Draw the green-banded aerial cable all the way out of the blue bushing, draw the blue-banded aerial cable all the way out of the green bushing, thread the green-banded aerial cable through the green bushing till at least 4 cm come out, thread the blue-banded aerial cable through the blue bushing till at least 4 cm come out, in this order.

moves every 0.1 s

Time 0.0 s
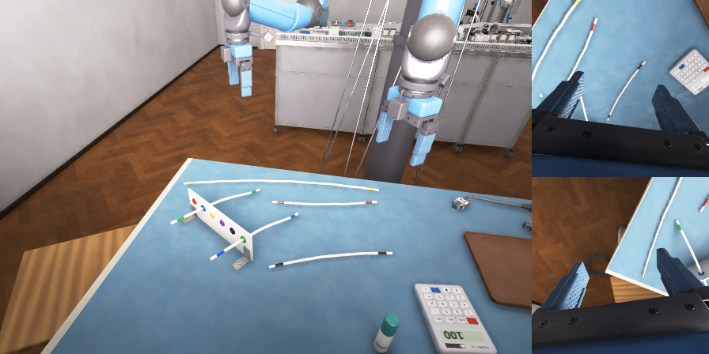C536 R481588478500600500541500409094e534545536 L573592397500600500542500409094e607557465

hold
B500500505
B499500516
B497501531
B496501545
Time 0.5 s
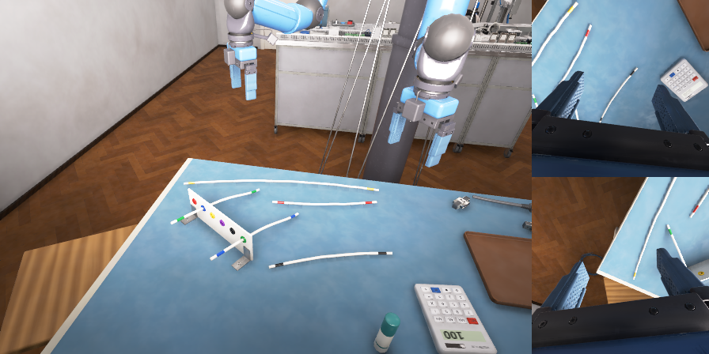C536 R485588470500600500548500412094e534545532 L582592395500600500548500412094e611557466

B495501557
B495501564
B494501567
B494500567
B495500563
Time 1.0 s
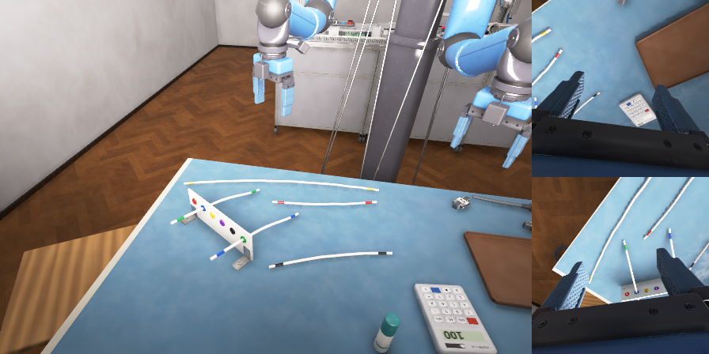C536 R507588443500600500568500427094e538545516 L619592395500600500568500427094e628557470

B496500554
B497501542
B498501528
B499500512
hold
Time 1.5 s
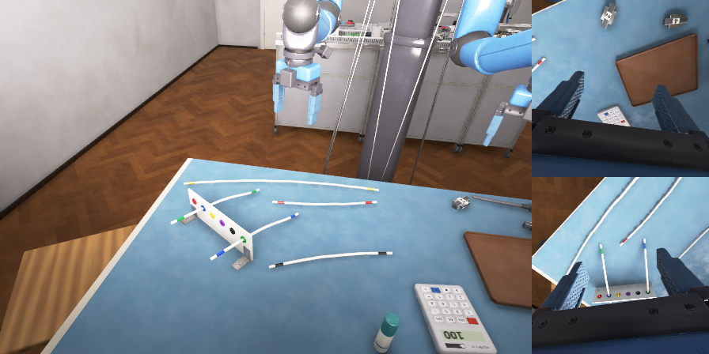C536 R519588432500600500576500435094e542545507 L636592397500600500576500435094e638557474

hold
hold
hold
hold
R501500500500486500460 L501500500500514500460
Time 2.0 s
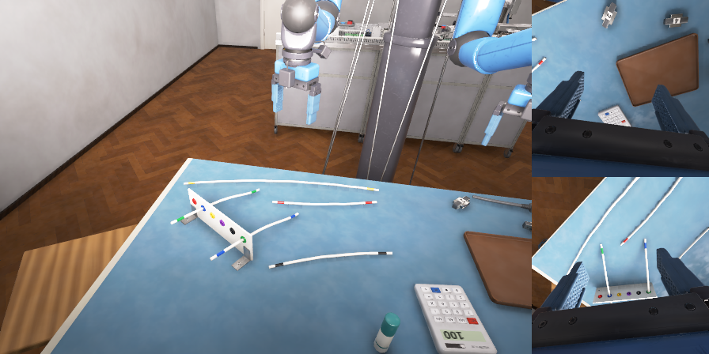C536 R518588433500600500578500437094e542545507 L635592398500600500574500432094e637557474

R500500500500471500460 L500500500500529500460
R499500500500460500460 L500500500500540500460
R498499500499454500500 L500499500500548500500
R492500498497464502460 L500499501500552500500
R486501495494478504461 L498500498499551499460
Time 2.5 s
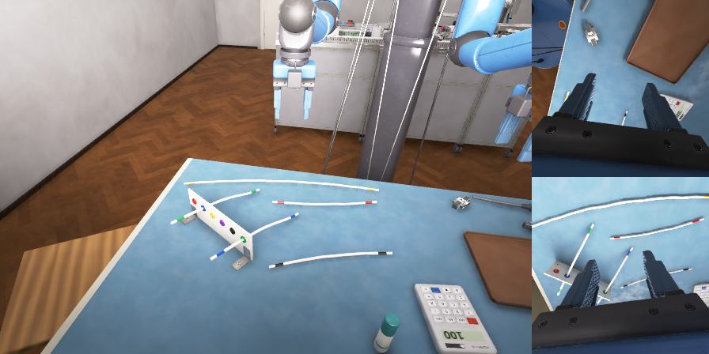C536 R516588432498600496600502501054e542545508 L635592398500600500497500400057e638557474

R483500494493484505500 L489501487497537497472
R482499494492485505500 L478501475493523495500
R481499495493485505500 L472501470491517495500
R480499495493485506500 L470500471491515495500
R481498495493485507500 L467498473491515495500
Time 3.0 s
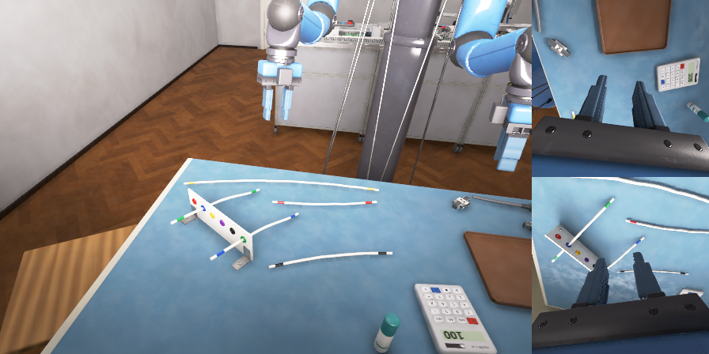C536 R505588429491598481595514530036e540547512 L622592384507599485455490411037e635556468

R482497496494485508500 L466497475491516496500
R482496497495486509500 L464496476490516496500
R482495497495486509500 L462496478490515496500
R481495498495486509500 L460495481491516496500
R481495498495486510500 L458494483491516496500
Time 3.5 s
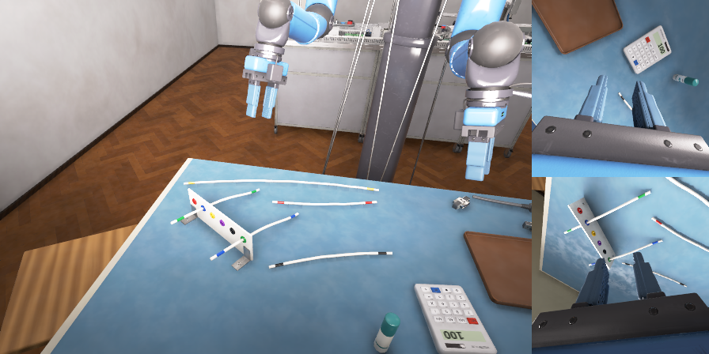C536 R495585427482593468579533552036e539548515 L600590372508594466429481432037e630555462

R481495499496486511500 L456493485490516497500
R481494499496487511500 L455492488491516497500
R482493499496487511500 L454491491491516497500
R482492500497487512500 L453491493490516497500
R482492501498488512500 L452490496490516497500
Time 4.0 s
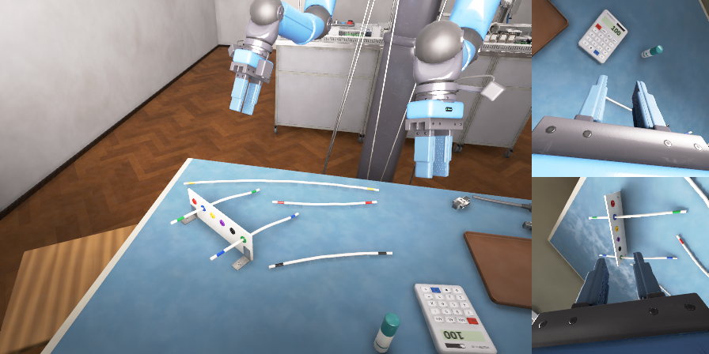C536 R484582427472586457554551567036e539550520 L574585366500586448411477461037e622553459

R482492501498488512500 L451489499491516497500
R482491502498488513500 L450489501491516497500
R483490502499489514500 L449488504490516498500
R483490503499489514500 L448487508490516498500
R483490503499489514500 L448487510490516498500
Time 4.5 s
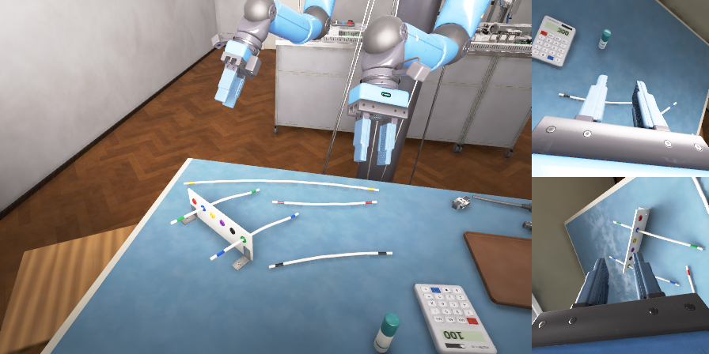C536 R474577428462576447523563575036e539551523 L545579369487575435403478495037e613551458

R483489504500490514500 L448487513491516498500
R483489505501491515500 L449486516491515498500
R484489505501491515500 L450486519490515499500
R484488505501491515500 L451486522490515499500
R484487506501491516500 L452486525491515499500
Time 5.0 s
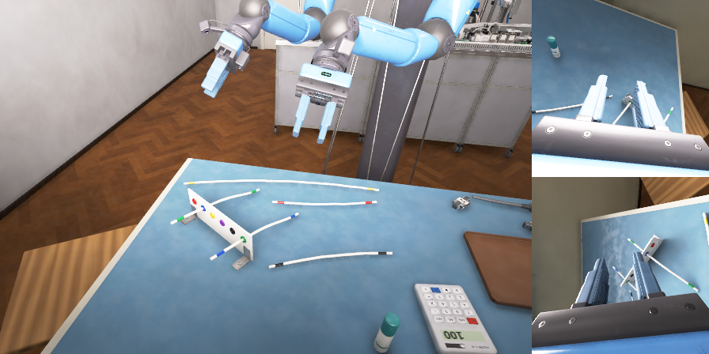C536 R465570430452565441490563577036e539552527 L517572380469563429405484527037e605549460

R485488506502492516500 L452485527491515499500
R486487507503493516500 L454485529491515499500
R486486507503493516500 L456485531491515499500
R486487507503493516500 L458486533491514500500
R486487508503494516500 L459486535491514500500
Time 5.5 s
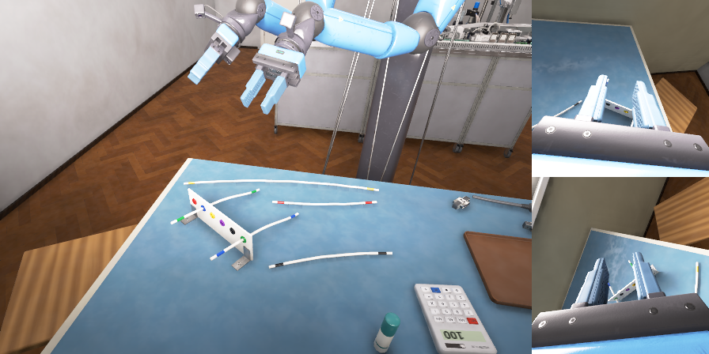C536 R457563434443553437461550577036e540553530 L492564397450551430416492554037e597546465

R487486509504494516500 L460485536491514500500
R488486509504495515500 L463486537492513500500
R490489507503496513500 L472489532494511500500
R494492505502497510500 L481492523495508500500
R497495503501499505500 L490496511497504501500
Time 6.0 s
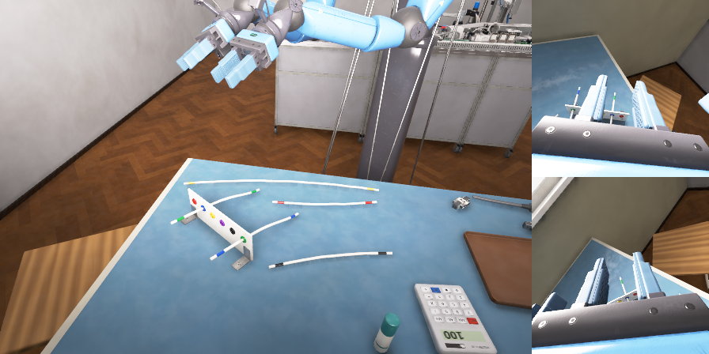C536 R452557438437542435445534576036e541554533 L476558414437542435428501570037e591544469

hold
L501499500
hold
L500500500
R500503501 L500503500
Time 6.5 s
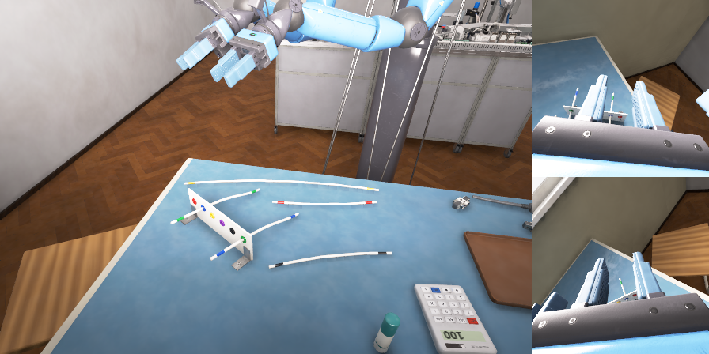C536 R451557438436542435445534576036e541554533 L476558414437542435429500570037e591544470

R500507500e500507500 L500506500e500507500
R501511500e500513499 L500511500e500513500
R501515500e500517499 L500515500e500517500
R500519500e500519500 L500519500e500519500
R500523500e500520500 L500523500e500521500
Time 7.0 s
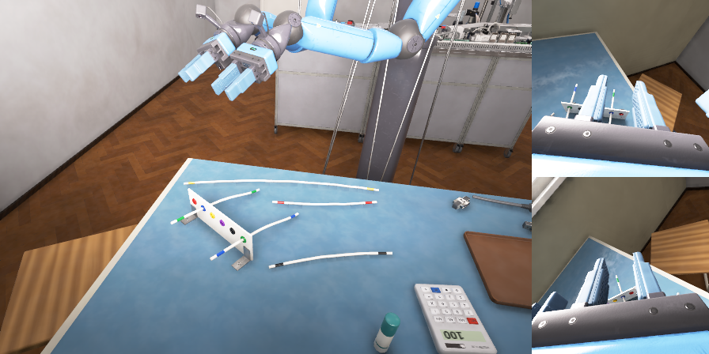C536 R452566438436542435445534576036e541561534 L476566414437542435429500570037e591551470

R500524500e500520500 L500525500e501521500
R500523500e500520500 L500523500e501520500
R500521500e500520500 L501520500e500520500
R500520501e500520500 L501519500e500520500
R500518501e500520500 L501519500e500520500
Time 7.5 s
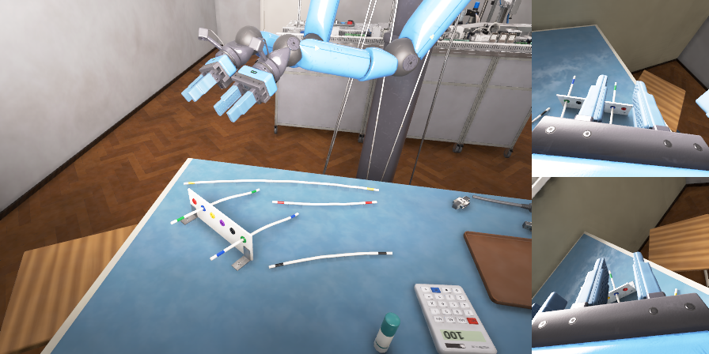C536 R451579438436542435445534576036e541573534 L476579414437542435429500570037e591562470

R501518500e500520500 L500519500e500520500
R500520500e500520500 L500520500e500520500
R500520500e500520500 L500519500e500520500
R500520500e500520500 L500520500e500520500
R501519500e500520499 L500520500e500520500
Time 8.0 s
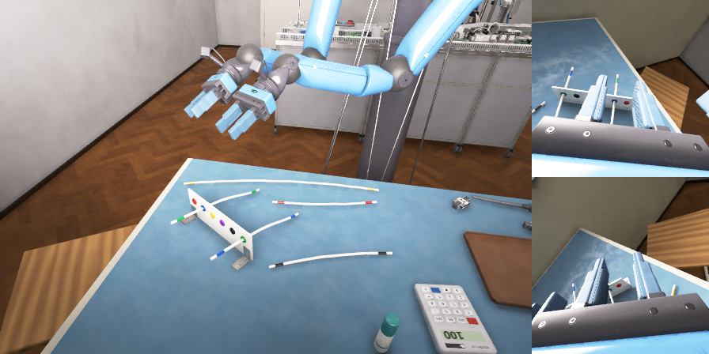C536 R451590438436542435445534576036e541584534 L476590414437542435429500570037e591573470

R500520500e500520500 L500520500e500520500
R500519500e500520500 L500518500e500520500
R500519500e500520500 L500519501e500520500
R500519500e500520500 L500520501e500520500
R500520500e500520500 L501520500e500520500
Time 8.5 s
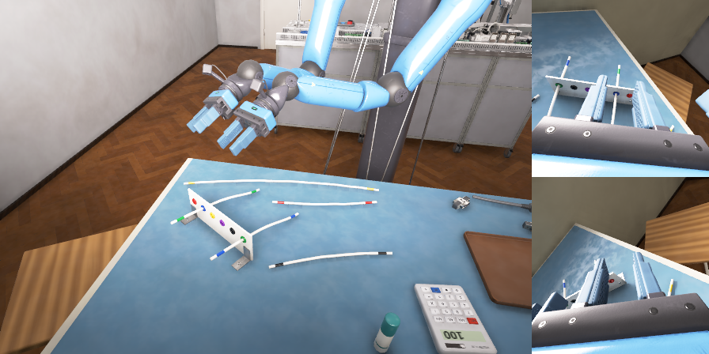C536 R451601438436542435445534576036e541595534 L476601414437542435429500570037e591585470

R500519500e500520500 L501519500e500520500
R501518500e500520500 L500518500e500520500
R501520500e500520500 L500520500e500520500
R500520500e500520500 L500520500e500520500
R500520501e500520500 L500520500e500520500
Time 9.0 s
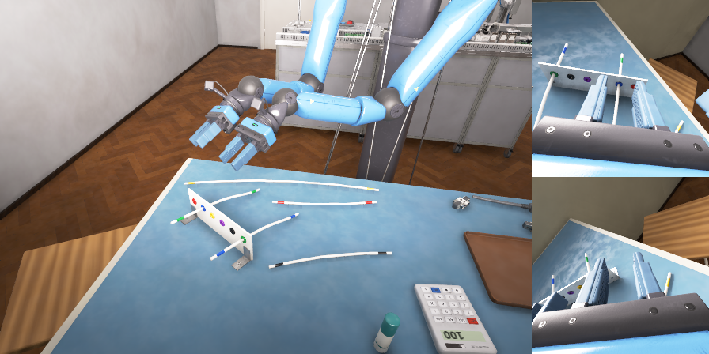C536 R452612438436542435445534576036e541606534 L476613414437542435429500570037e591596470

R500519501e500520500 L500519500e500520500
R500517500e499520499 L500517500e500520500
R500512500e498519498 L501512500e499519500
R500508500e499513499 L500508500e500513500
hold
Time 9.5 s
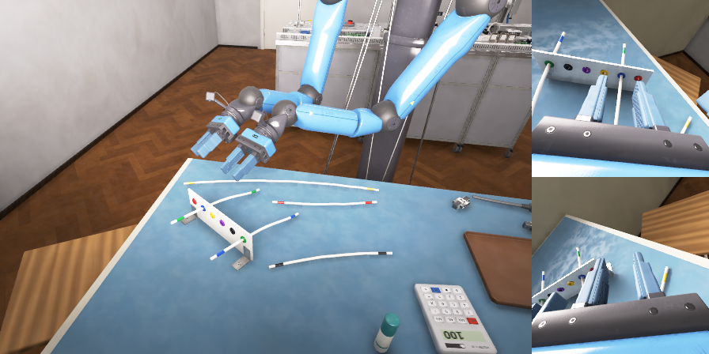C536 R451619438436542435445534576036e541617533 L476620414437542435429500570037e591606470

hold
L498503498
L493507495499500501500
L487512490497500503500
R500501500 L483517487496500504500
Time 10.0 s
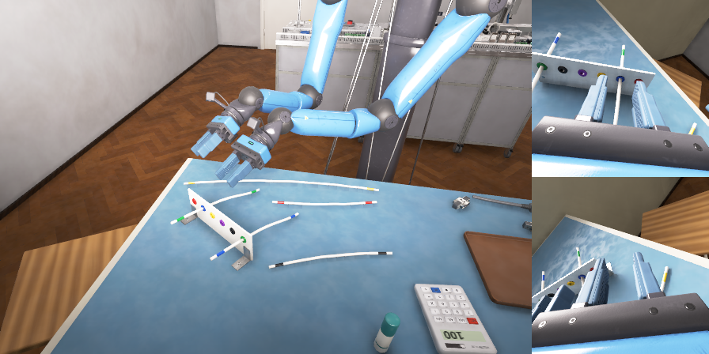C536 R451619438436542435445534576036e541616533 L472624410436538434428500570037e588604468

L481520486496499505500
L482521486496499504500
L487519490497500502500
L491516493499501501500
L495512495
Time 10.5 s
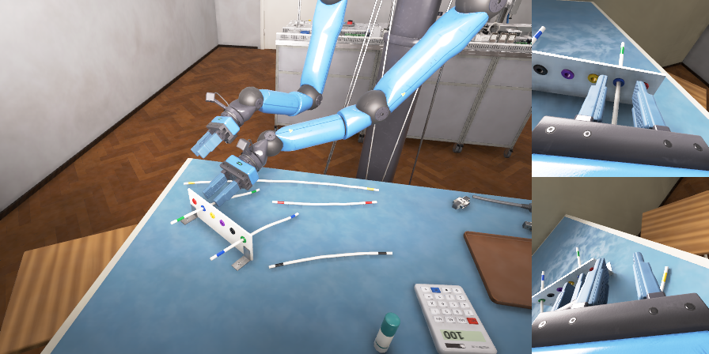C536 R451620438436542435445534576036e541616533 L464634404434532432428500570037e579596465

L497508497
L499504499
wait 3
L500500500500500500464
hold
hold
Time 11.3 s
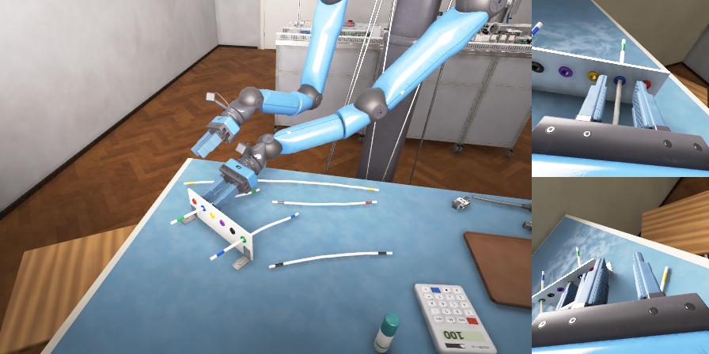C536 R451620438436542435445534576036e541616533 L464635404434532432428500570037e577594464

hold
hold
hold
hold
hold
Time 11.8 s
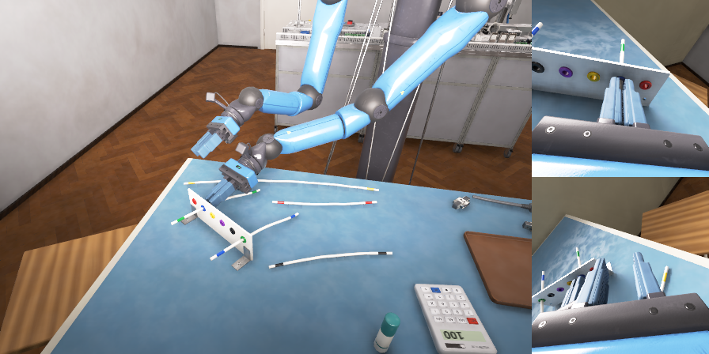C536 R452620438436542435445534576036e541616533 L464635404434532432428500570006e577594464

L500500500501500499500
L500499500502500498500
L502499501504500496500
L504498504506500494500
L508498509507500493500
